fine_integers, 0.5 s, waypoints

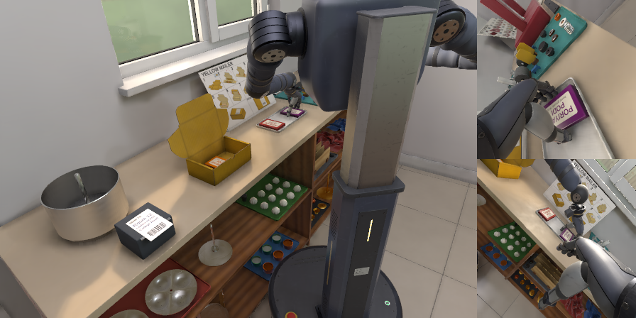R 441 -224 922, 4 8 -100, 50 86 9, 96, tips 15 -12 123, 21 106 124, 4 106 125, -12 106 122, -28 102 103. L 668 2 800, 14 16 -98, -76 65 0, 78, tips 15 0 125, 21 -93 125, 4 -93 125, -12 -94 122, -28 -95 107. Base. Camera -771 388 1433, 85 -5 -52, -11 -99 -8
44105,-22409,92205,8110,30105,1348,9600,1473,-1217,12299,2148,10558,12421,372,10617,12534,-1215,10643,12154,-2761,10240,10329,66754,235,79976,-12352,26765,1314,7793,1537,-41,12464,2130,-9322,12536,428,-9346,12505,-1241,-9376,12184,-2809,-9493,10707,0,0,0

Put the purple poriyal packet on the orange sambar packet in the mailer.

44090,-22362,92229,8109,30102,1340,9600,1478,-1223,12299,2142,10588,12459,367,10631,12533,-1211,10657,12150,-2805,10458,10194,66702,264,79895,-12354,26764,1302,6121,1537,-691,12464,2125,-8631,12534,428,-8764,12505,-1241,-8543,12184,-2711,-8733,10912,13,0,1
